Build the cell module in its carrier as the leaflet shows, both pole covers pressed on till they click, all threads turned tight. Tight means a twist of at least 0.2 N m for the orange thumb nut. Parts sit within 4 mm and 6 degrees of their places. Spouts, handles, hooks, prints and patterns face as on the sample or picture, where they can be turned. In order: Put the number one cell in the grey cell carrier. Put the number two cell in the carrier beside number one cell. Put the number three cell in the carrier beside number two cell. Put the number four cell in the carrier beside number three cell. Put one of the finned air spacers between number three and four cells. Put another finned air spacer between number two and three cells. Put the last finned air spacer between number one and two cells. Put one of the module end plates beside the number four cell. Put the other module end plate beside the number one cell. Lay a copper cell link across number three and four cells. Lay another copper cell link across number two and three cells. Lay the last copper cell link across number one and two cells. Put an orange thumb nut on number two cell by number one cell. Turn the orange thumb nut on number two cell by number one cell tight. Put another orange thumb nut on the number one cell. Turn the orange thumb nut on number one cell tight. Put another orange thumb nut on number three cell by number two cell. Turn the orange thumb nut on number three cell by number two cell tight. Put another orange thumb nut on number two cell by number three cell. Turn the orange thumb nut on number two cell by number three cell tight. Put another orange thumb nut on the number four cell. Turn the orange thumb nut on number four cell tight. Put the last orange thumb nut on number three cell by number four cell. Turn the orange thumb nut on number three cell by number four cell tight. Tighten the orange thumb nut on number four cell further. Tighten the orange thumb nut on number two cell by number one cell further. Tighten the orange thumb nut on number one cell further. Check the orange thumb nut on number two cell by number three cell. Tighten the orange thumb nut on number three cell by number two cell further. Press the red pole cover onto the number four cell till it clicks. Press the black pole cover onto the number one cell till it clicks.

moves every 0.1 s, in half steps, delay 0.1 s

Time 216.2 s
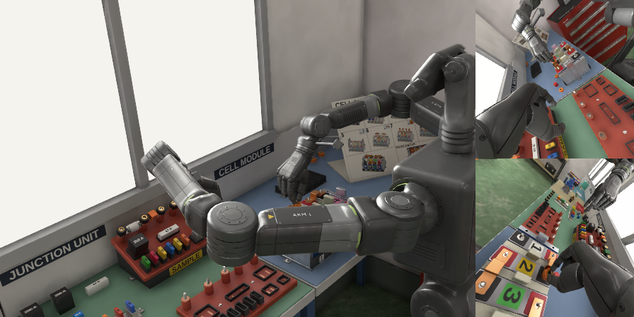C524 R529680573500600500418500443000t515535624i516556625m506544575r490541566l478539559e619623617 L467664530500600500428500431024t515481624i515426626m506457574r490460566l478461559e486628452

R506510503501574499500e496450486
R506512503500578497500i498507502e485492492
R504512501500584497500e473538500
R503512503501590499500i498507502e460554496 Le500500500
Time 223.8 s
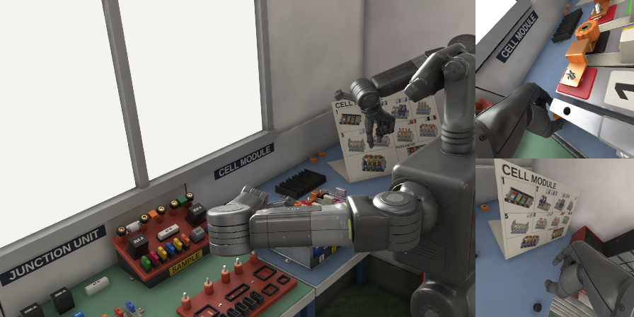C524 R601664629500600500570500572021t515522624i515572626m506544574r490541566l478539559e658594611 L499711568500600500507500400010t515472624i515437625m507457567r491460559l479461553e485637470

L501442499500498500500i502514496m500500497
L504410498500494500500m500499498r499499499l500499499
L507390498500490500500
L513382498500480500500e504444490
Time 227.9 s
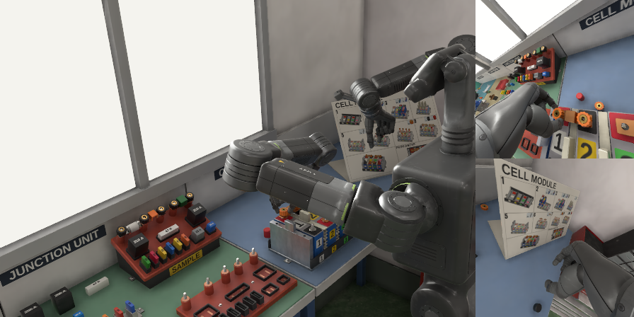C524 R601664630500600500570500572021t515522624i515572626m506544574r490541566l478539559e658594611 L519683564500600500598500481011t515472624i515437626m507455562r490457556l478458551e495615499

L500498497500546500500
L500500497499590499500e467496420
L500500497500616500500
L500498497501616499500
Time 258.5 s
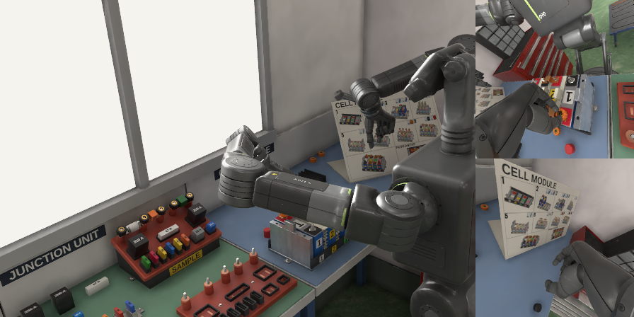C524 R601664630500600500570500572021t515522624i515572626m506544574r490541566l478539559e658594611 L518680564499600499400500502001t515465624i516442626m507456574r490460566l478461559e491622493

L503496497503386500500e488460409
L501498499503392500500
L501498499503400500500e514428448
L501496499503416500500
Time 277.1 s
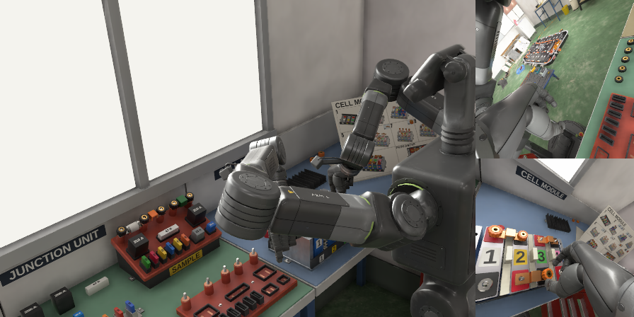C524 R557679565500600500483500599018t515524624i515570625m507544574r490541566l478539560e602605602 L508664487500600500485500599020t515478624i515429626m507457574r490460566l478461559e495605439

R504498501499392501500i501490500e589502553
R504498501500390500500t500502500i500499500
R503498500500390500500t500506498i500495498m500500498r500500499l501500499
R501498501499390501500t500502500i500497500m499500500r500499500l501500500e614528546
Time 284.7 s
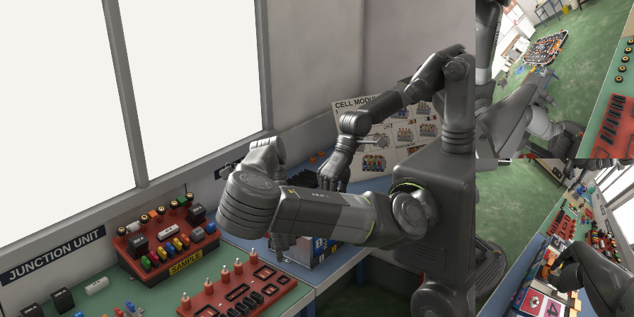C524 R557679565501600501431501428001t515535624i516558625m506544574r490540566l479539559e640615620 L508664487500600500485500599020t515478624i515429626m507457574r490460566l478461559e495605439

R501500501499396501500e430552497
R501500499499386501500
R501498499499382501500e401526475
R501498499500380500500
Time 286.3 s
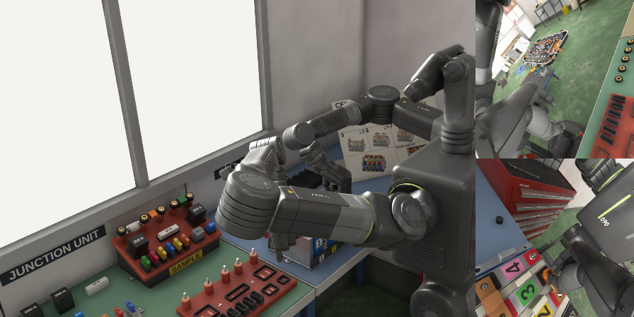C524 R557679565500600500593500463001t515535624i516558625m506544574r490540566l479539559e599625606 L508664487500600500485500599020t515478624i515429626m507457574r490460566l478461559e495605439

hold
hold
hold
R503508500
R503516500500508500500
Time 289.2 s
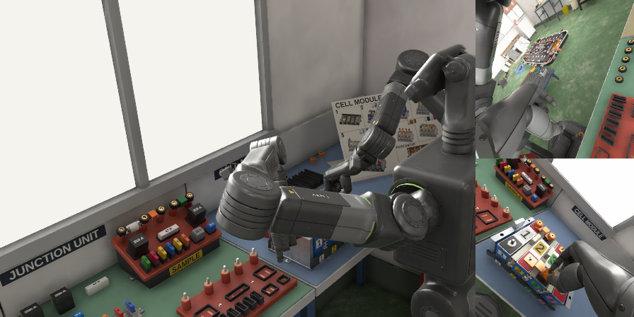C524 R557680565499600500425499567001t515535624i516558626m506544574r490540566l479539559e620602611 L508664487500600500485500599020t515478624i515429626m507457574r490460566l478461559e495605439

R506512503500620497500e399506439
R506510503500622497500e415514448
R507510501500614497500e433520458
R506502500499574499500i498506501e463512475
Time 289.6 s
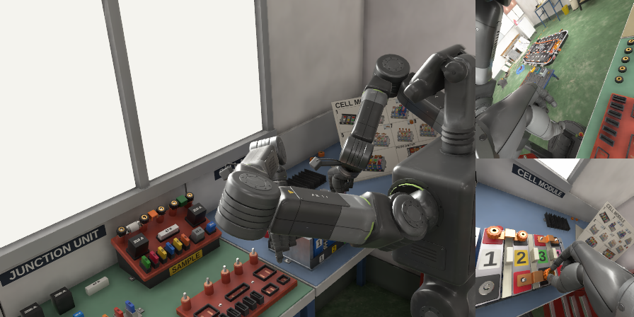C524 R557680565499600500498500600001t515535624i516558626m506544574r490540566l479539559e601601599 L508664487500600500485500599020t515478624i515429626m507457574r490460566l478461559e495605440

R506494500499524499500
R504494501499466499500i499504501
R504494501499420499500i500497499e538498532
R503496500500396500500i501495499
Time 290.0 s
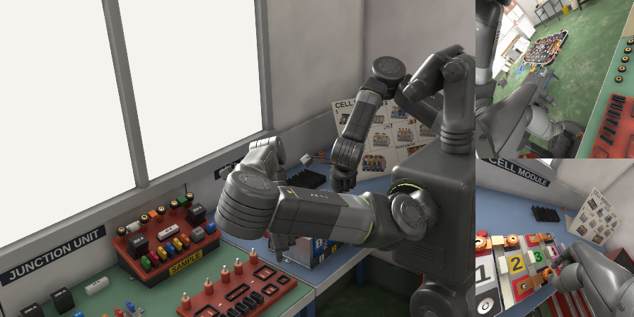C524 R557679565500600500503500600004t515535624i515564627m506544574r490540566l479539559e598602597 L508664487500600500485500599020t515478624i515429626m507457574r490460566l478461559e495605440

R503498500500390500500
R501498501500390500500
R501498501500390500500
R501498501499390501500e611524557
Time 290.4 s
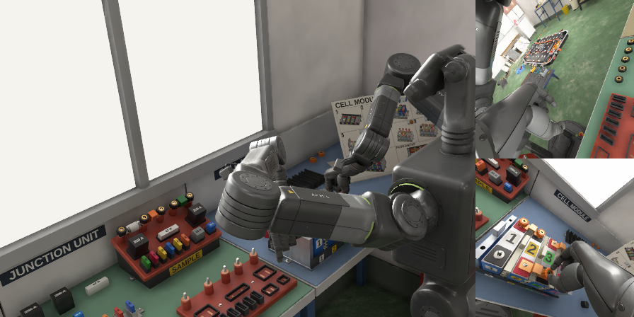C524 R557679565501600500434500575001t515535624i516559626m506544574r490540566l479539559e612603607 L508664487500600500485500599020t515478624i515429626m507457574r490460566l478461559e495605439

R503500500499392501500
R504500501499400501500
R504500501500406500500e578520521
R501498501499414499500
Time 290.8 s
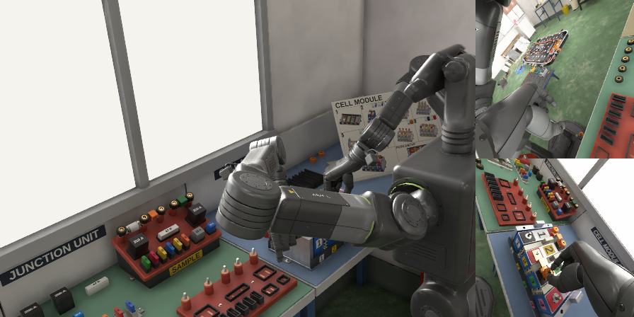C524 R558679565500600501401500512001t515535624i516559626m506544574r490540566l479539559e633608617 L508664487500600500485500599020t515478624i515429626m507457574r490460566l478461559e495605439

R499498501497422500500
R499498501499428501500
R500498503499428501500
R500498503499426501500
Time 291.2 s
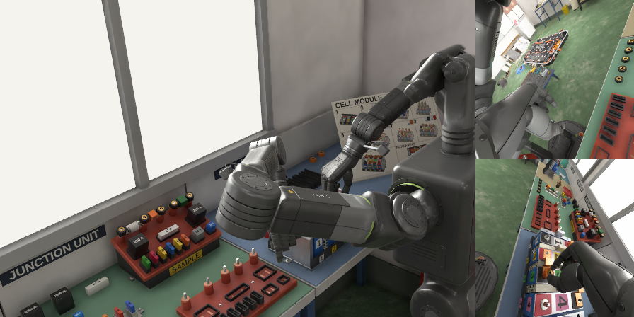C524 R558679565501600501409501460001t515535624i516559626m506544574r490540566l479539559e641610619 L508664487500600500485500599020t515478624i515429626m507457574r490460566l478461559e495605439

R501500501500424500500
R503500500500418500500
R501500499500406500500
R500500500500396500500
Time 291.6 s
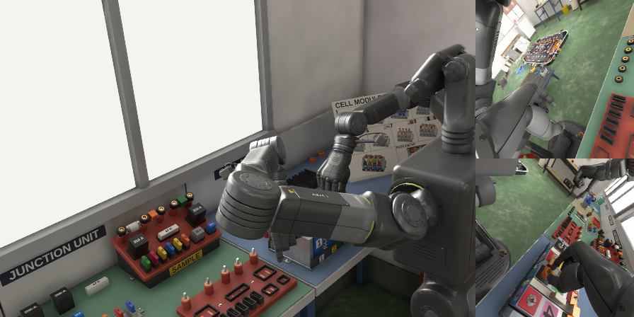C524 R558679565501600500442501418001t515535624i516559626m506544574r490540566l479539559e638620621 L508664487500600500485500599020t515478624i515429626m507457574r490460566l478461559e495605439

R500498500500392500500e417538487
R501498499499392501500
R501498499499388501500e408514471
R503500500500388500500
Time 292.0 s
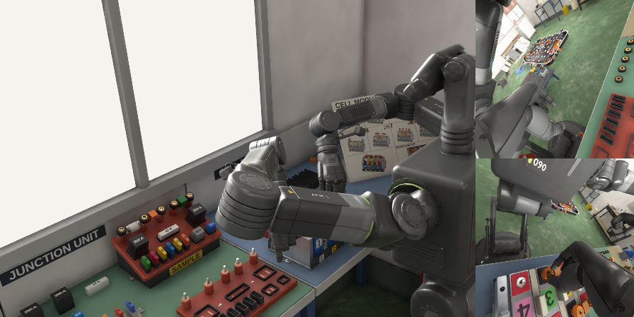C524 R557679565500600500513500401001t515535624i516559626m506544574r490540566l479539559e623629619 L508664487500600500485500599020t515478624i515429626m507457574r490460566l478461559e495605439

R503498500503390500500e411496458
R503500500503390500500
R503498500501390501500e425474452
R504500501500410500500e444458458
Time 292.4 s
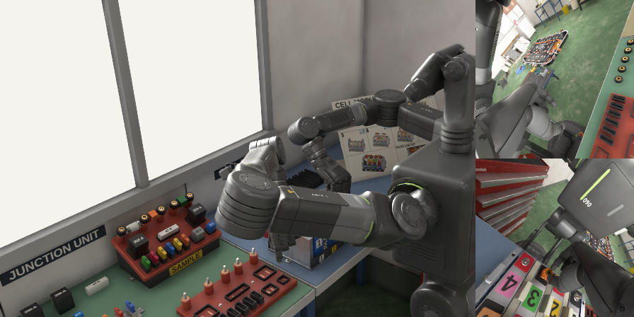C524 R557679565500600500578500438001t515535624i516559626m506544574r490540566l479539559e606630611 L508664487500600500485500599020t515478624i515429626m507457574r490460566l478461559e495605439

R503498503503450500500
hold
hold
R504498501500500500500
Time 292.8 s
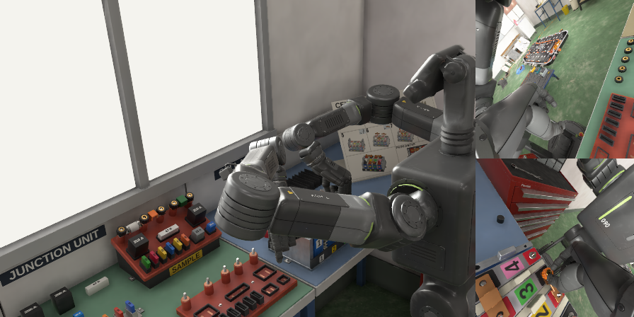C524 R557679565500600500594500465001t515535624i516559626m506544574r490540566l479539559e599624606 L508664487500600500485500599020t515478624i515429626m507457574r490460566l478461559e495605439

R504500501
R503508500
R503516500500506500500
R503514500500542500500e519504515
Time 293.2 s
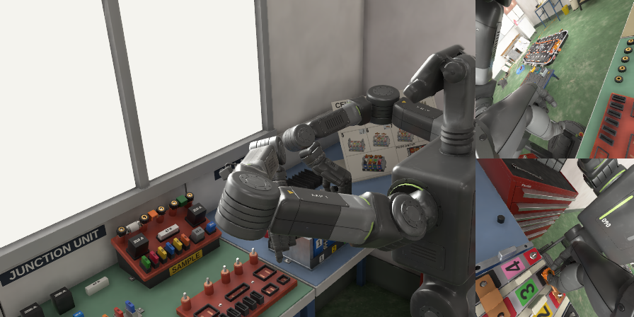C524 R557680565500600500594500465001t515535624i516559626m506544574r490540566l479539559e599625606 L508664487500600500485500599020t515478624i515429626m507457574r490460566l478461559e495605439

R501510501501586501500e550504534
R501510501501614501500e572504546
R503510503499620501500e588504549
R502510504499620501500t500501500e594496545
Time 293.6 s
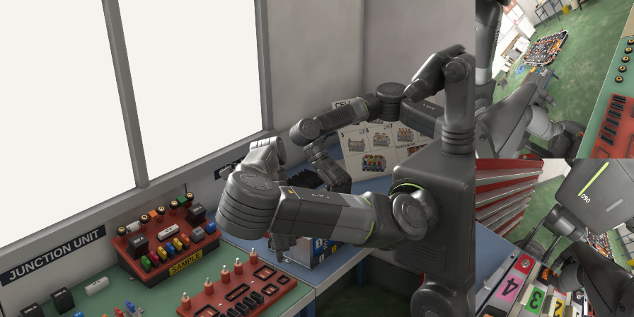C524 R558680565500600501560500420001t515535624i516558625m506544574r490540566l479539559e607625611 L508664487500600500485500599020t515478624i515429626m507457574r490460566l478461559e495605439

R502510504500622500500i499501500e600490539
R502510504500622500500e599478530
R502510504500620500500e596464519
R503508503500610500500
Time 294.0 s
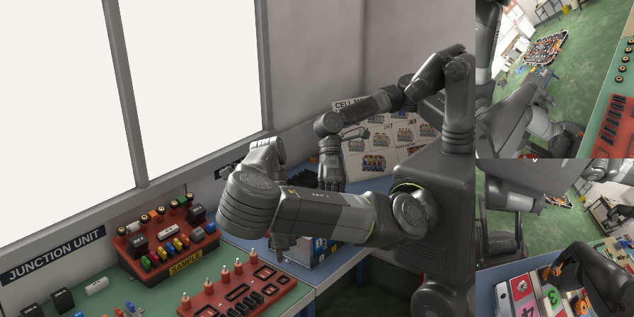C524 R557680565500600500482500402001t515535624i516558625m506544574r490540566l479539559e626622619 L508664487500600500485500599020t515478624i515429626m507457574r490460566l478461559e495605439

R503508503500598500500
R503510503500584500500e533424481
R503508503500570500500i500500501e514410470
R503508503500554500500e497412462
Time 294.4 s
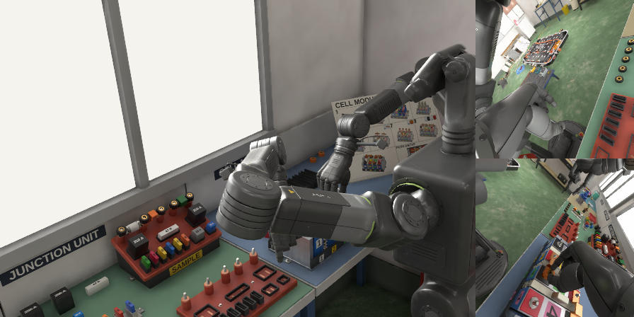C524 R557680565500600500426500433001t515535624i516558625m506544574r490540566l479539559e638610618 L508664487500600500485500599020t515478624i515429626m507457574r490460566l478461559e495605439

R503508503500548500500
R504510504501546499500e479420452
R506510503500546497500t501501500i499502500e484450467
R506510503500552497500e493504502
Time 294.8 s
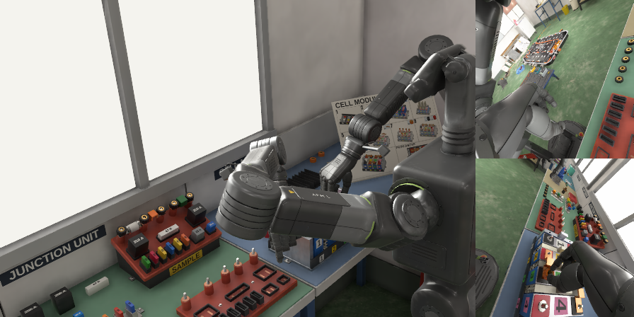C524 R557680565500600500408500460001t515535624i516557626m506544574r490540566l479539559e637593610 L508664487500600500485500599020t515478624i515429626m507457574r490460566l478461559e495605439

R506510503500560497500e496548529
R504510504500566500500e488568537
R503508503500574500500t501500501e466550520
R503508503499590499500
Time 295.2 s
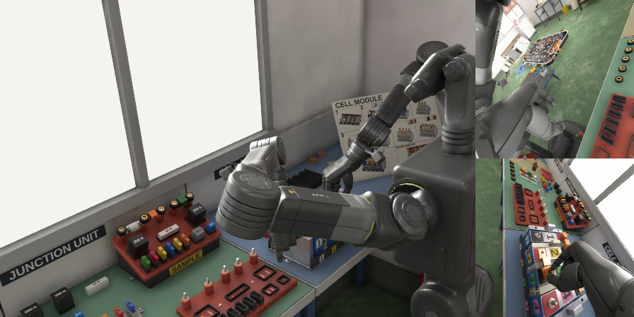C524 R557680565500600500400500500000t516536624i516559625m506544574r490540566l479539559e636597613 L508664487500600500485500599020t515478624i515429626m507457574r490460566l478461559e495605439

R501508501500606497500
R501508501500618497500e381486452
R503508500501622499500t499499500e376482437
R504508501500622500500e387490434
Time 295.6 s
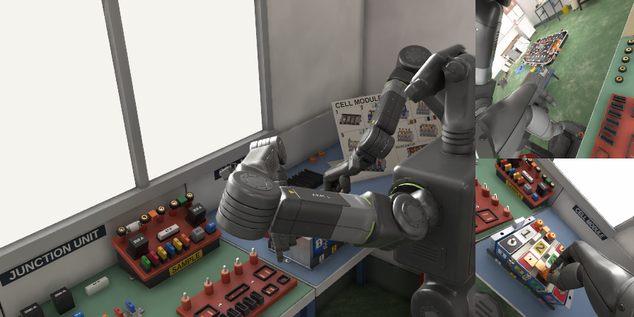C524 R557680565500600499425501566000t515536625i516558625m506544574r490540566l479539559e620598609 L508664487500600500485500599020t515478624i515429626m507457574r490460566l478461559e495605439

R504508501501620499500e400504437
R504508501501620499500e415516448
R506506500500610497500t501499500e434518457
R504498498499572499500t501499499i499501501
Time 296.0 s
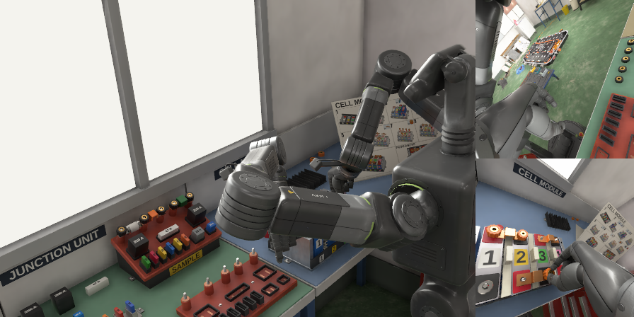C524 R557680565500600500498500600000t515536625i516558625m506544574r490540566l479539559e601598597 L508664487500600500485500599020t515478624i515429626m507457574r490460566l478461559e495605439

R503492500499518499500
R504492501500456500500
R504494501500410500500
R504496501500386500500i500499499e568492547
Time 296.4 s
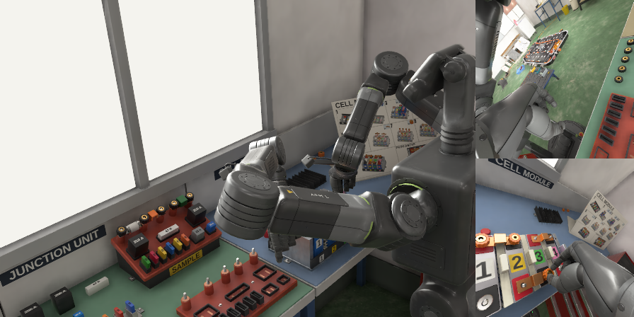C524 R557679565501600500497500600002t515535624i515559626m506544574r490540566l479539559e599598595 L508664487500600500485500599020t515478624i515429626m507457574r490460566l478461559e495605440

R503498500499382501500
R503498500499380501500e599508560
R503498500499382501500
R501498501500386500500e613524556
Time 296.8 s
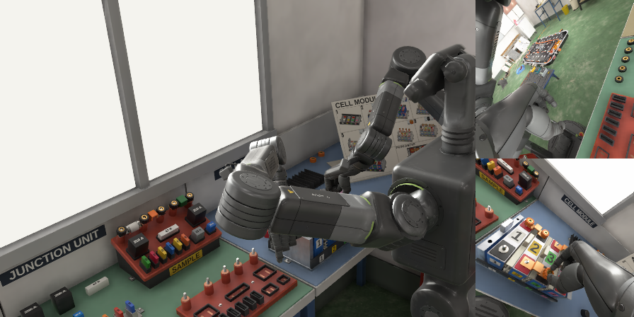C524 R558679565501600500425501567001t515535624i516558625m506544574r490540566l479539559e615598606 L508664487500600500485500599020t515478624i515429626m507457574r490460566l478461559e495605439

R501500501499388501500
R501498501499402501500e584518527
R501498501499416501500
R501498501499424501500
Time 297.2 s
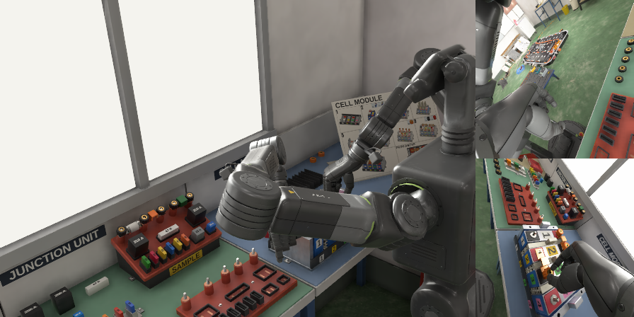C524 R558679565501600500400501500001t515535624i516558625m506544574r490540566l479539559e635603615 L508664487500600500485500599020t515478624i515429626m507457574r490460566l478461559e495605439

R500500503499428501500
R500498503500434500500e515524513
R499498501500436500500e507560525
R501498501500434500500
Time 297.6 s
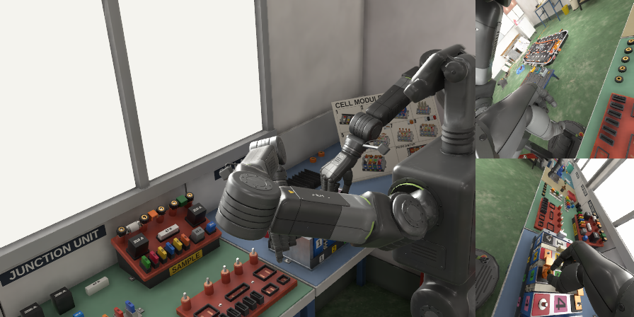C524 R558679565501600501411501454001t515535624i516558625m506544574r490540566l479539559e640605617 L508664487500600500485500599020t515478624i515429626m507457574r490460566l478461559e495605439

R501500501499426501500
R501498501499418501500
R501500499500410500500
R501500499500398500500
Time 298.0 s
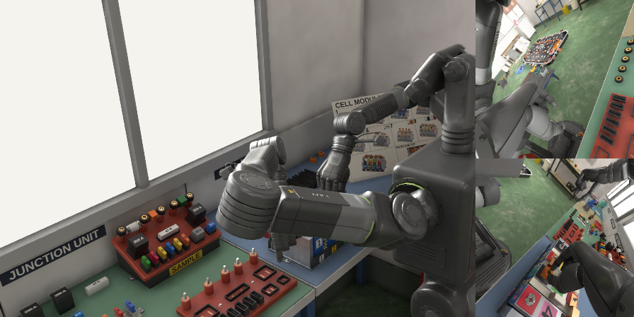C524 R558679565500600500446500416001t515535624i516558625m506544574r490540566l479539559e638619621 L508664487500600500485500599020t515478624i515429626m507457574r490460566l478461559e495605439

R501500499500386500500e411534485
R501498499500380500500
R501498499501380501500e399512466
R503500500500380500500
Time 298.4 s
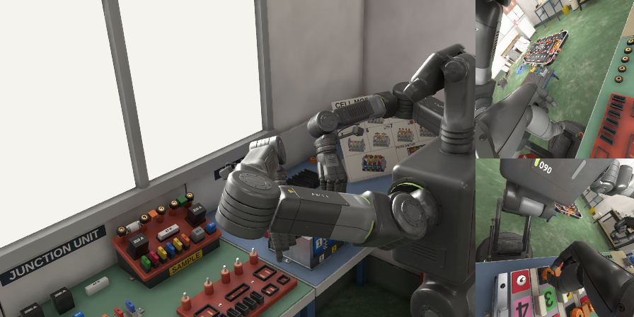C524 R557679565500600500520500402001t515535624i516558625m506544574r490540566l479539559e622627618 L508664487500600500485500599020t515478624i515429626m507457574r490460566l478461559e495605439

R503500503500382500500e405498453
R501498501501380501500e414490449
R503498500503396500500e432468453
R503498500503440500500
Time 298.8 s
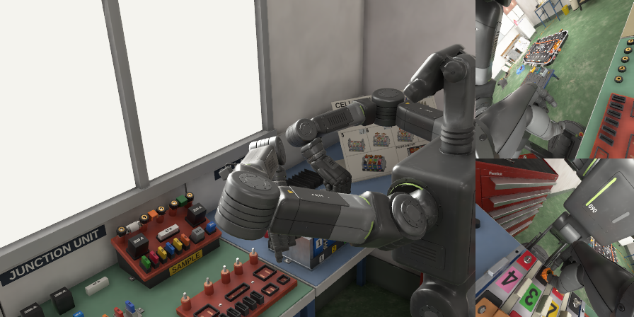C524 R557679565500600499585500448001t515535624i516558625m506544574r490540566l479539559e604628610 L508664487500600500485500599020t515478624i515429626m507457574r490460566l478461559e495605439

hold
R504498504501498501500
hold
R501500501
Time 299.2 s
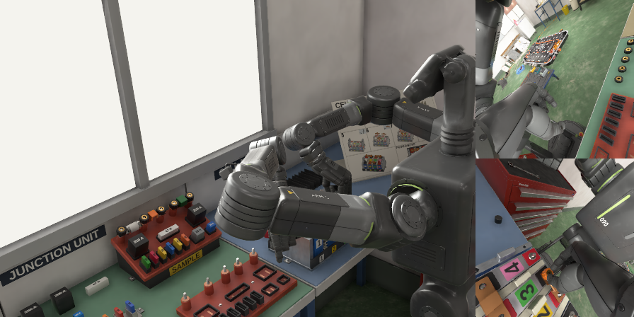C524 R558679565500600500593500463001t515535624i516558625m506544574r490540566l479539559e599625607 L508664487500600500485500599020t515478624i515429626m507457574r490460566l478461559e495605439

R501508499
R503516500501504501500
R504514501501538501500e519506515
R501512501501582501500e547502532
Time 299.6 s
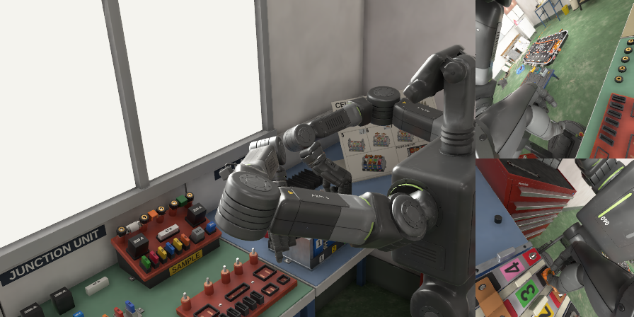C524 R558680565500600500592500461001t515535624i516557625m506544574r490540566l479539559e599626607 L508664487500600500485500599020t515478624i515429626m507457574r490460566l478461559e495605439

R500512503500610500500e567502542
R499512504500620500500t500501501i500503501e585502547
R499512504500620500500e594498545
R499512504501624501500i499503501e601494540
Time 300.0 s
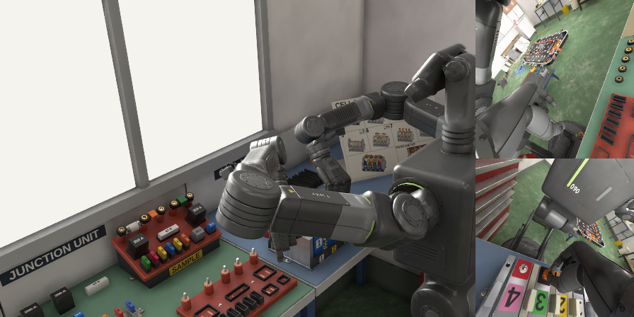C524 R558680565501600501542500409001t515535624i516557625m506544574r490540566l479539559e611625614 L508664487500600500485500599020t515478624i515429626m507457574r490460566l478461559e495605439

R500512503501622501500e605482533
R500512506501622501500i499504502e602466522
R500512506499612501500e584450508
R502512507499602501500
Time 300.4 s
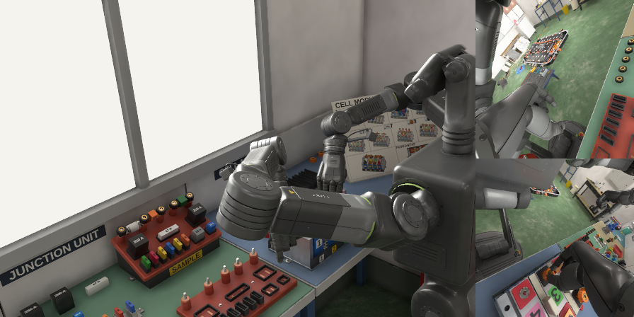C524 R558680565501600501462501408000t515535625i516557625m506544574r490540566l479539559e630620620 L508664486500600500485500599020t515478624i515429626m507457574r490460566l478461559e495605439

R502512504500592500500e536410478
R502512504501574499500i499505501e511404467
R503512503501558499500
R504512504501552499500
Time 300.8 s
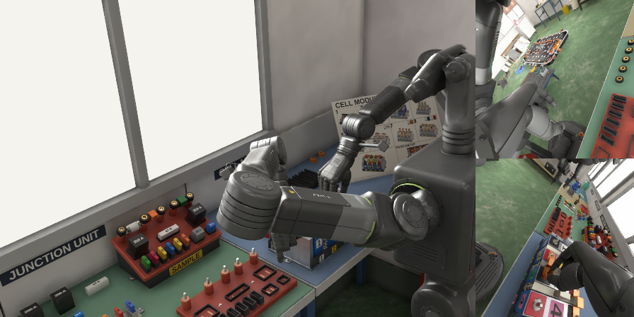C524 R557680565500600500418500443000t515536625i516557625m506544574r490540566l479539559e639604616 L508664486500600500485500599020t515478624i515429626m507457574r490460566l478461559e495605439

R504512504500550497500e483440466
R506512503500552497500i499506501e490490493
R504514504500562497500e493542523
R503512506500572497500i499507501e485570535
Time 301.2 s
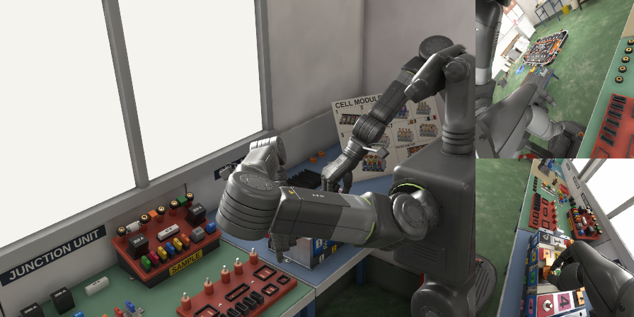C524 R558680564500600500403500475000t515535625i516557625m506544574r490540566l479539559e637593610 L508664486500600500485500599020t515478624i515429626m507457574r490460566l478461559e495605439

R502512507501580499500e465570530
R503512506501594499500
R503512503500608497500i498506502
R501510501499616499500i498505502e382488455
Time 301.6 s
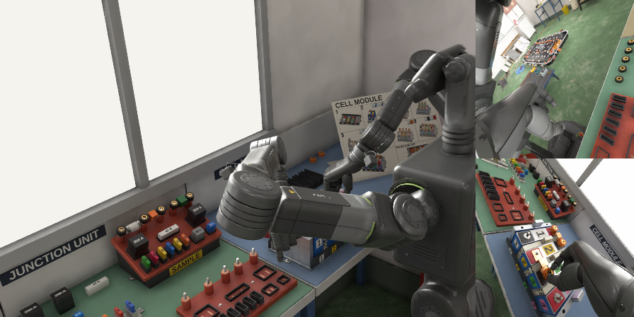C524 R557680565500600500406500533001t515535625i516559625m506544574r490540566l479539559e631604615 L508664487500600500485500599020t515478624i515429626m507457574r490460566l478461559e495605439

R503510503500618497500e378488441
R503512503500622497500e383492435
R506512503500622497500e398506440
R506512503500622497500e415514448
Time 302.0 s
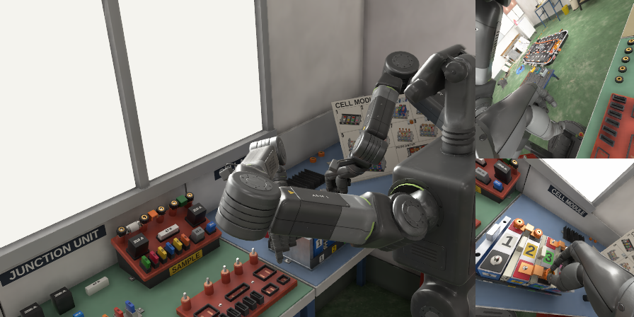C524 R557680565499600499459500591000t515536625i516558625m506544574r490540566l479539559e610601605 L508664486500600500485500599020t515478624i515429626m507457574r490460566l478461559e495605439

R506510503500614497500
R506502500500576497500i498507501
R506494500499526499500
R504494501499464499500i499503500
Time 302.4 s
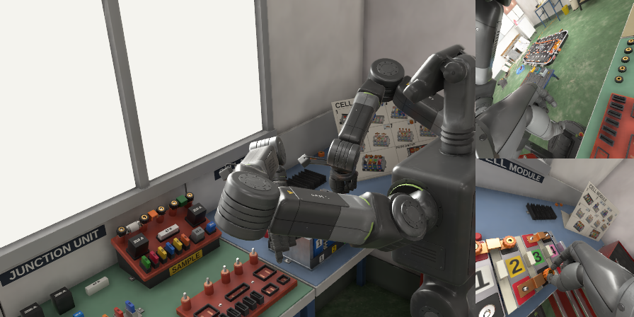C524 R557680565500600500521500598002t515536625i515562626m506544574r490540566l479539559e597603597 L508664487500600500485500599020t515478624i515429626m507457574r490460566l478461559e495605440

R503494503497418500500i500497499e540502533
R503496500499396501500i501495499
R503496500499392501500
R503498500500390500500
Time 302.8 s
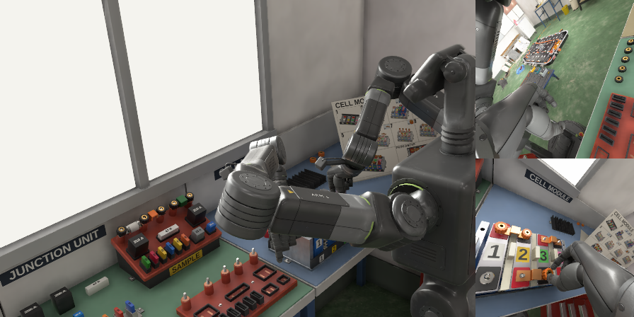C524 R558679565500600499467501594001t515536625i516560626m506544574r490540566l479539559e604603602 L508664487500600500485500599020t515478624i515429626m507457574r490460566l478461559e495605440

R501500501500390500500e598510553
R501500501500390500500
R501498501500392503500
R504498501499398501500e600528536
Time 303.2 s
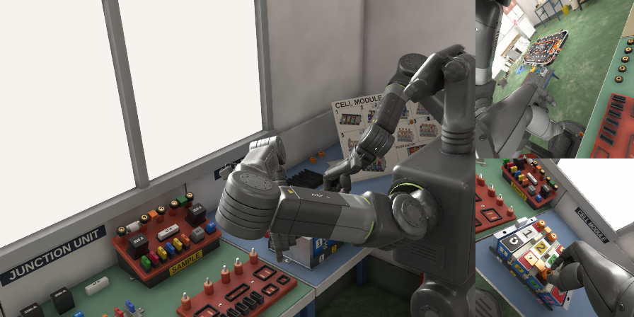C524 R557679565501600500411501545001t515536625i516559625m506544574r490540566l479539559e622605613 L508664487500600500485500599020t515478624i515429626m507457574r490460566l478461559e495605439

R504498501499406501500
R501498501499414501500
R499500501497422500500
R499498501499428501500
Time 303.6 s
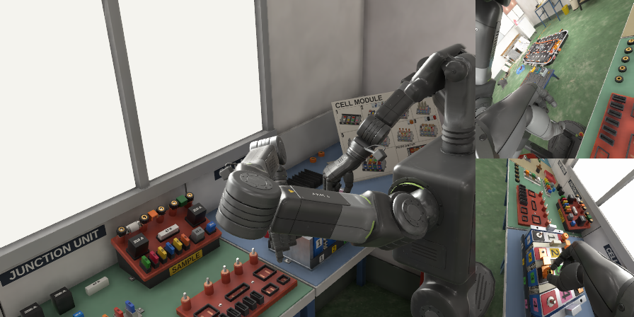C524 R558680565501600500401501484001t515536625i516559625m506544574r490540566l479539559e639610618 L508664487500600500485500599020t515478624i515429626m507457574r490460566l478461559e495605439

R499498501499428501500
R501498501500426500500e500568518
R501498501500424500500e487598521
R503500503500416500500e471600514
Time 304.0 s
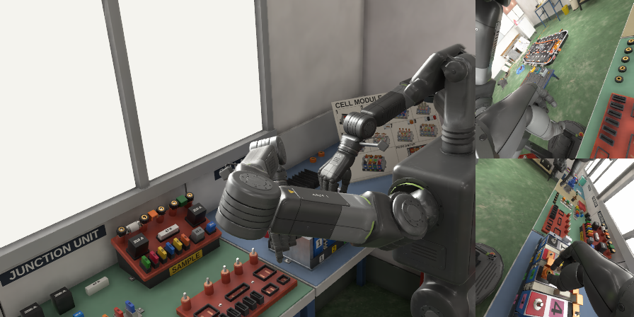C524 R558679565501600500421501438001t515536625i516559625m506544574r490540566l479539559e641616620 L508664487500600500485500599020t515478624i515429626m507457574r490460566l478461559e495605439

R501500501500404500500
R501500499500392500500
R501500499499390501500
R501498499499390501500e407518475
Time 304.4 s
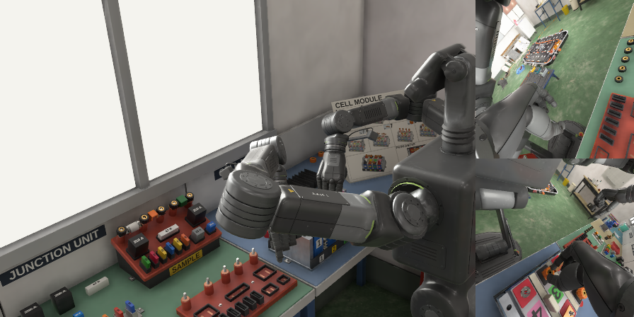C524 R558679565501600500477501403001t515536625i516559625m506544574r490540566l479539559e632632621 L508664487500600500485500599020t515478624i515429626m507457574r490460566l478461559e495605439

R501498499500390500500
R501498499501388501500e403488461
R503500500501390501500
R503498503501390501500e421478456
